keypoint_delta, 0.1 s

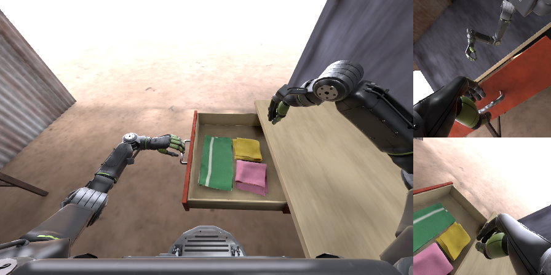R 247 340 386, 0 100 0, -16 0 99, 2, tips 15 39 124, 21 55 126, 4 56 125, -13 56 121, -28 58 109. L -133 551 384, 71 70 -1, -70 71 1, 34, tips 15 -22 125, 21 -71 125, 4 -71 126, -12 -72 122, -27 -74 109. Base. Head 0 49. Camera 1279, 0 75 66, 100 0 0

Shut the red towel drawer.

R500500500t500499501i500500500m500500500r500500500l500500500 L510511500501500500501500500t500500500i500500501m500500500r500500500l500499500 B500500500
